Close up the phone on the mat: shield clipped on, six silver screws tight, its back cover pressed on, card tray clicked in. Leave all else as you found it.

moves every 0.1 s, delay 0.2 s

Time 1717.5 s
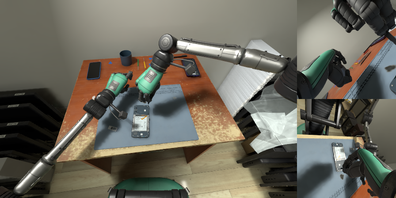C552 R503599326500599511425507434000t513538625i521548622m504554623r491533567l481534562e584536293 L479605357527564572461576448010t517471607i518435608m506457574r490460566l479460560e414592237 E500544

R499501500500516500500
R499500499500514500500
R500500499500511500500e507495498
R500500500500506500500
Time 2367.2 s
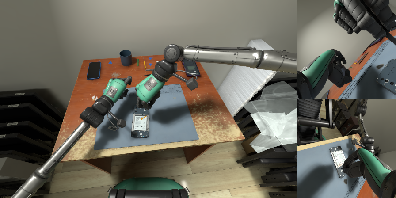C552 R503599318500599512421507440000t513538624i521548622m504554623r491533567l481534562e590532290 L479605348527564572461576448011t517471607i518435608m506457574r490460566l479460560e413592229 E500544

R501499502501463500500
R502499503501457500500
R501500502501459501500e470501510
R501500501501467500500
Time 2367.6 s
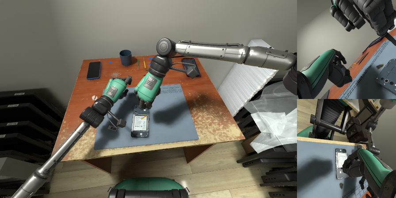C553 R503599319495599511457508410000t513538624i521548622m504554623r491533567l481534562e581534294 L479604348527564572461576448011t517471607i518435608m506457574r490460566l479460560e413592229 E500544

R501500501500482500500
R501501500500496499500
R501501500500505499500
R500501499500507500500
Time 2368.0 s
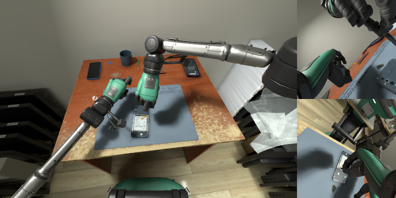C552 R503599319491599509483508402000t513538624i521548622m504554623r491533567l481534562e575534296 L479605348527564572461576448011t517471607i518435608m506457574r490460566l479460560e413592229 E500544

R500500499500505500500
R500500499
hold
hold
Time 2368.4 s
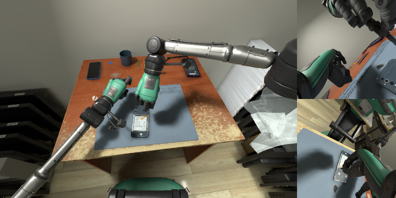C552 R503599319492599510478508403000t513538624i521548622m504554623r491533567l481534562e576534295 L479605348527564572461576448011t517471607i518435608m506457574r490460566l479460560e413592229 E500544

R500500500500502500500
R500500500500504500500
hold
hold
R500500499500502500500
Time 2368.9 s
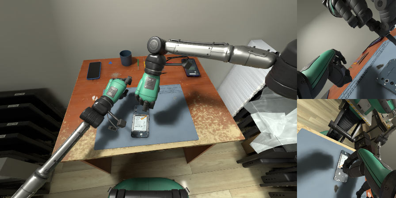C552 R503600319493599510475508404000t513538624i521548622m504554623r491533567l481534562e577534295 L479605348527564572461576448011t517471607i518435608m506457574r490460566l479460560e413592229 E500544

R499500499500503500500
R500499499500503500500
hold
hold
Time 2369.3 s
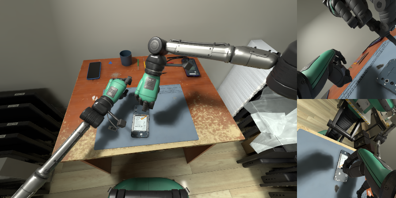C552 R503600319493599510472508404000t513538624i521548622m504554623r491533567l481534562e578534295 L479605348527564572461576448011t517471607i518435608m506457574r490460566l479460560e413592229 E500544

R500500500
hold
R500500500500501500500
R500500500500503500500
R500500500500503500500
hold
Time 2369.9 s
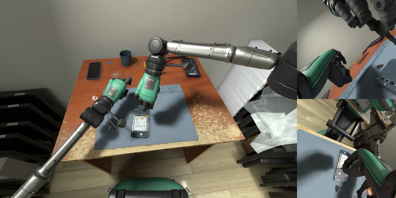C552 R503600319493599511470508405000t513538624i521548622m504554623r491533567l481534562e578534295 L479605348527564572461576448011t517471607i518435608m506457574r490460566l479460560e413592229 E500544

hold
R499499499500502500500
R499499499500504500500
hold
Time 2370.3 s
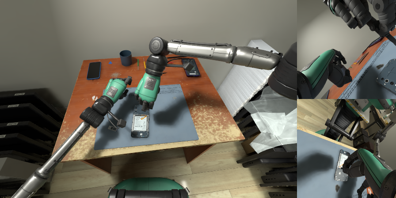C552 R503600319493599511468508406000t513538624i521548622m504554623r491533567l481534562e579534295 L479605348527564572461576448011t517471607i518435608m506457574r490460566l479460560e413592229 E500544

hold
hold
R500500499500502500500
R500500499500504500500
hold
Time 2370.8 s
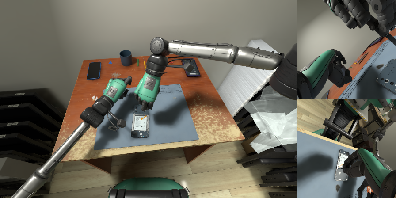C552 R503599319494599511465508407000t513538624i521548622m504554623r491533567l481534562e579534294 L479605348527564572461576448011t517471607i518435608m506457574r490460566l479460560e413592229 E500544

hold
R500499500500502500500
R500499500500504500500e502496500
hold
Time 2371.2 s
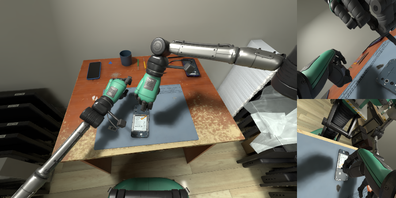C552 R503600318494599511461508408000t513538624i521548622m504554623r491533567l481534562e580534294 L479605348527564572461576448011t517471607i518435608m506457574r490460566l479460560e413592229 E500544

hold
R500500500
hold
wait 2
R500500500
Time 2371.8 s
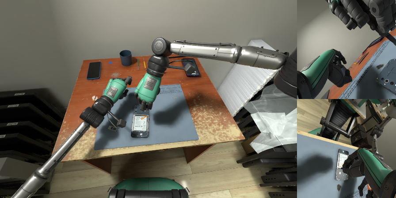C552 R503599318494599511458508409000t513538624i521548622m504554623r491533567l481534562e581533294 L479605348527564572461576448011t517471607i518435608m506457574r490460566l479460560e413592229 E500544

R500501500
hold
hold
hold
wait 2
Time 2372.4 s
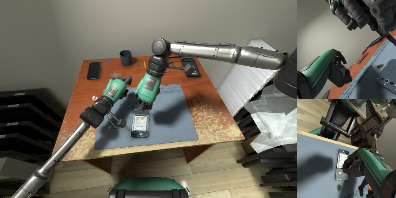C552 R503600318494599511459508409000t513538624i521548622m504554623r491533567l481534562e581534294 L479605348527564572461576448011t517471607i518435608m506457574r490460566l479460560e413592229 E500544

hold
hold
R500499500
R500498500
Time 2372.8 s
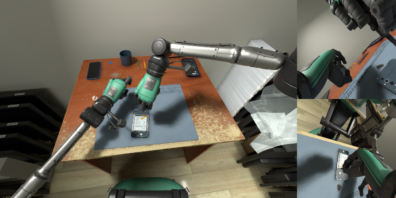C552 R503600318494599511459508409000t513538624i521548622m504554623r491533567l481534562e581534294 L479605348527564572461576448011t517471607i518435608m506457574r490460566l479460560e413592229 E500544

R500498499500501500500
R500499499500502500500
R500500500500504500500
R500500500500504500500
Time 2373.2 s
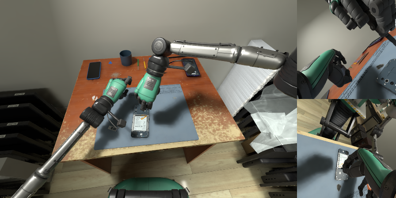C552 R503599318495599511458508410000t513538624i521548622m504554623r491533567l481534562e581533294 L479605348527564572461576448011t517471607i518435608m506457574r490460566l479460560e413592229 E500544

R500500499500503500500
hold
hold
hold
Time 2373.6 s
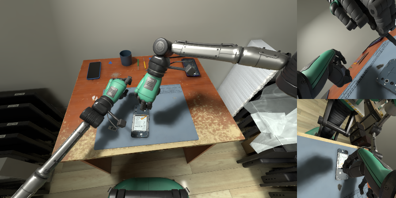C552 R503599318495599512454508412000t513538624i521548622m504554623r491533567l481534562e582534294 L479605348527564572461576448011t517471607i518435608m506457574r490460566l479460560e413592229 E500544

hold
R500501500
hold
R500500500
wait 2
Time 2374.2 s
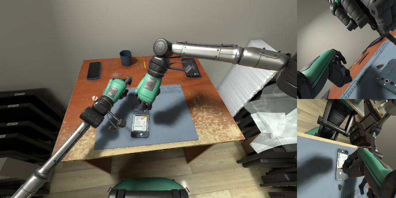C552 R503600318495599511454508412000t513538624i521548622m504554623r491533567l481534562e582534294 L479605348527564572461576448011t517471607i518435608m506457574r490460566l479460560e413592229 E500544

hold
hold
R500499500
R500498500
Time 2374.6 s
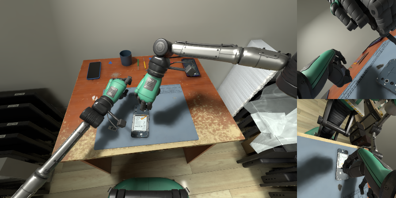C552 R503600318495599511454508412000t513538624i521548622m504554623r491533567l481534562e582534294 L479605348527564572461576448011t517471607i518435608m506457574r490460566l479460560e413592229 E500544

R500498500500501500500
R500499500500502500500
R500500500500504500500
R500500499500504500500
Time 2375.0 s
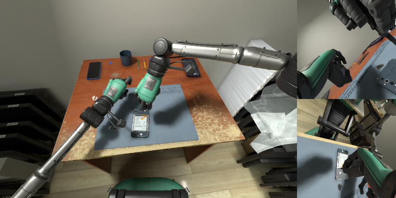C552 R503599318495599511453508412000t513538624i521548622m504554623r491533567l481534562e582533294 L479605348527564572461576448011t517471607i518435608m506457574r490460566l479460560e413592229 E500544

R500500499500503500500
hold
hold
R500500500500502500500
